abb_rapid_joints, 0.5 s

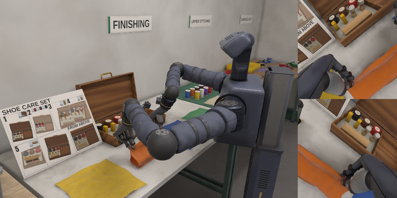R joints 96 19 -98 121 -109 87 -58, 401 15 79, -24 18 -95, 93 -25 -28, 0, tips 15 37 125, 25 49 125, 7 50 125, -10 43 56, -22 42 51. L joints 84 59 -84 114 83 -71 31, 475 200 78, -30 3 -95, -85 45 28, 0, tips 16 -36 124, 23 -47 125, 7 -47 125, -10 -43 56, -22 -42 51. Torso joints 600. Base. Camera 85 1201 680, 28 -90 -33, -95 -31 3
T_ROB_R: MoveAbsJ [96.5,19.1,-97.6,121.2,-108.9,87.2,-58.4], vmax, fine, tool0;
T_ROB_R: g_MoveTo 0.0;
T_ROB_R: Set_thumb [15.0,36.8,124.6];
T_ROB_R: Set_index [24.6,48.6,125.2];
T_ROB_R: Set_middle [6.9,49.7,124.8];
T_ROB_R: Set_ring [-10.0,43.0,55.9];
T_ROB_R: Set_little [-21.8,41.6,51.0];
T_ROB_L: MoveAbsJ [83.9,58.7,-84.0,113.9,82.7,-71.1,30.8], vmax, fine, tool0;
T_ROB_L: g_MoveTo 0.0;
T_ROB_L: Set_thumb [15.5,-36.1,124.1];
T_ROB_L: Set_index [23.5,-46.9,124.6];
T_ROB_L: Set_middle [6.5,-47.3,124.6];
T_ROB_L: Set_ring [-10.0,-42.7,56.1];
T_ROB_L: Set_little [-21.8,-41.5,50.9];
Set_torso [600.0];
Set_base [0.0,0.0,0.0];

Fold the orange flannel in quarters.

T_ROB_R: MoveAbsJ [93.0,22.3,-99.9,116.6,-111.6,82.0,-64.5], vmax, fine, tool0;
T_ROB_R: Set_thumb [20.0,75.8,103.7];
T_ROB_R: Set_index [17.5,29.7,115.2];
T_ROB_R: Set_middle [3.9,32.8,114.6];
T_ROB_R: Set_ring [-10.2,43.2,55.8];
T_ROB_R: Set_little [-21.4,41.4,51.2];
T_ROB_L: MoveAbsJ [81.4,52.8,-85.3,105.9,81.3,-70.0,28.7], vmax, fine, tool0;
T_ROB_L: g_MoveTo 0.1;
T_ROB_L: Set_thumb [20.3,-72.5,104.5];
T_ROB_L: Set_index [17.3,-29.5,115.5];
T_ROB_L: Set_middle [3.5,-30.7,113.8];
T_ROB_L: Set_ring [-10.2,-42.9,55.8];
T_ROB_L: Set_little [-21.1,-40.7,51.7];
Set_base [-0.2,0.0,0.0];
